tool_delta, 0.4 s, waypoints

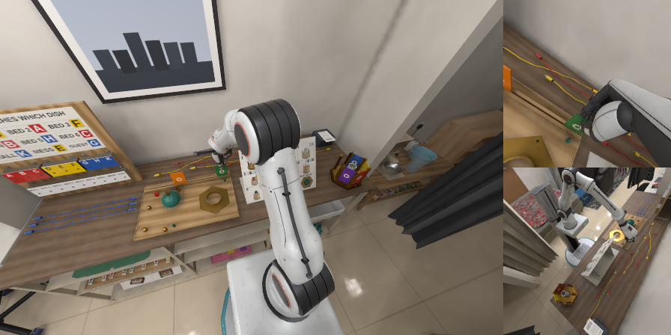R -175 704 649, 1 100 -6, -25 6 97, 0, tips 21 58 176, 33 76 178, 9 77 177, -14 58 84, -30 58 76. Base. Head -15 48. Camera 1596, 0 74 67, 100 0 0

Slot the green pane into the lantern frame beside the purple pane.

R488504452500500500500t502522491i498489496m499491496r500501497l500501497 E500500
